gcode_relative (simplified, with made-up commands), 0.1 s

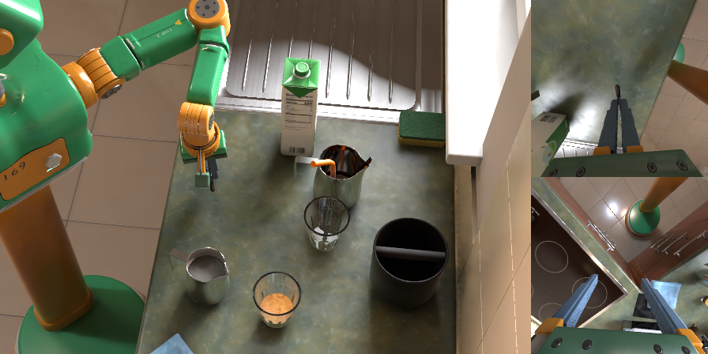R 346 -251 257, 0 0 -100, 0 100 0, 80. L 229 293 48, -10 15 -98, -51 -86 -7, 5. Camera 1039 -220 1472, -43 35 -83, 63 78 0

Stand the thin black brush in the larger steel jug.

T2 G91 G1 X13.8 Y3.9 Z16.0 A0.0 B-3.2 C2.3 S0.2
